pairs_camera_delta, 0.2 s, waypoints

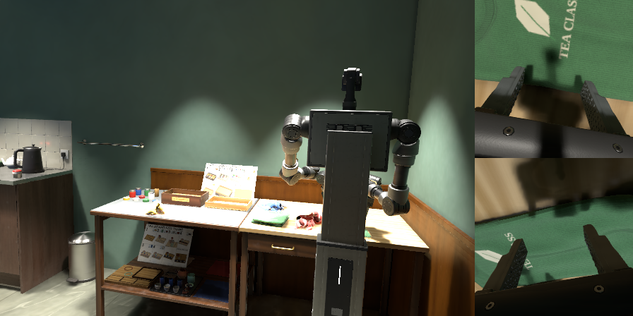R 759 335 1971, -15 95 28, -27 23 -94, 68. L 620 314 2107, 37 92 14, -24 24 -94, 68. Base. Camera 1423, 3 -99 -12

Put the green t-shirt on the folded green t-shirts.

R: position x=+0 y=+10 z=+18 rotation rx=-2.8 ry=-1.0 rz=-0.9 | L: position x=+0 y=+15 z=-13 rotation rx=-2.0 ry=-1.3 rz=+2.0 | base forward=+0 left=+0 turn_left=+0.0
